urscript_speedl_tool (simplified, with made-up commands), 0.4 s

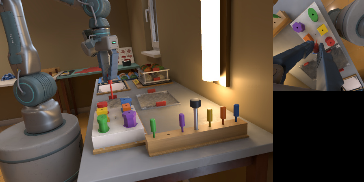R -121 129 704, 0 100 -1, -74 1 67, 14. Base. Camera 336, -3 26 96, 99 11 0

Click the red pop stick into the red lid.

speedl(in_tool([-0.003, 0.156, 0.024, 0.01, -0.01, 0.01]), a=5)
rq_move(254)
set_base([0.000, 0.000, 0.000])
